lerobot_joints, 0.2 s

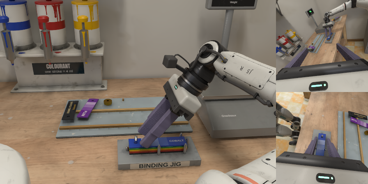R joints 101 79 -101 86 -53 79 -74, 463 -380 65, 14 58 -81, 97 -22 0, 42. L joints 60 37 -21 141 -97 78 4, 362 15 279, 39 -84 -38, -91 -29 -30, 128. Torso joints 314. Camera -45 -192 458, 85 -28 -44, -31 -95 1
{"right_j1.pos": 101.4, "right_j2.pos": 79.1, "right_j3.pos": -100.7, "right_j4.pos": 85.7, "right_j5.pos": -53.4, "right_j6.pos": 79.1, "right_j7.pos": -73.9, "right_grip.pos": 33, "left_j1.pos": 59.6, "left_j2.pos": 37.2, "left_j3.pos": -21.1, "left_j4.pos": 140.6, "left_j5.pos": -97.3, "left_j6.pos": 77.6, "left_j7.pos": 3.9, "left_grip.pos": 100, "t1.pos": 313.7}

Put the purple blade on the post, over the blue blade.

{"right_j1.pos": 106.9, "right_j2.pos": 78.3, "right_j3.pos": -103.1, "right_j4.pos": 86.1, "right_j5.pos": -53.5, "right_j6.pos": 79.1, "right_j7.pos": -68.4, "right_grip.pos": 33, "left_j1.pos": 59.3, "left_j2.pos": 37.3, "left_j3.pos": -21.1, "left_j4.pos": 140.7, "left_j5.pos": -97.4, "left_j6.pos": 77.5, "left_j7.pos": 3.7, "left_grip.pos": 100, "t1.pos": 314.7}
